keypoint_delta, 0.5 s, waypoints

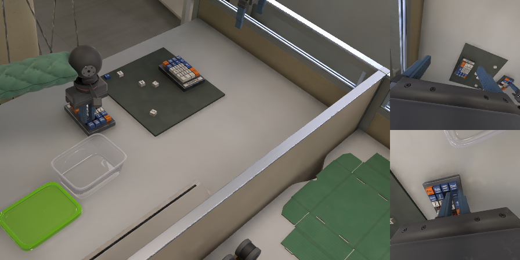R -182 1038 1016, 0 100 0, -76 0 -65, 15. L 279 803 1284, 0 100 0, -61 0 -79, 110. Camera 1088, 10 72 69, 99 -13 0

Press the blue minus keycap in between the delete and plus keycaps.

R499510500498500496505500503 L499500499
